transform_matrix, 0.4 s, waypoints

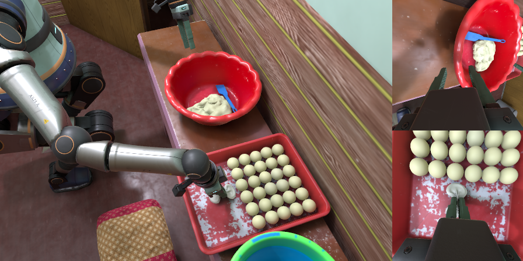R 497 -600 34, 35 -1 -94, -2 -100 0, 4. L 569 -65 147, 9 -52 -85, 14 -84 52, 46. Camera 321 -918 838, 18 56 -81, 95 -32 -1
right matrix: 0.936 -0.019 0.353 0.497 -0.017 -1.000 -0.008 -0.600 0.353 0.002 -0.936 0.034; gripper: 0.004
left matrix: 0.987 0.136 0.086 0.569 0.161 -0.841 -0.516 -0.065 0.002 0.523 -0.852 0.147; gripper: 0.046

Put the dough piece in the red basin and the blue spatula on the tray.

right matrix: 0.893 0.295 0.339 0.517 0.355 -0.925 -0.132 -0.520 0.275 0.239 -0.931 0.150; gripper: 0.007
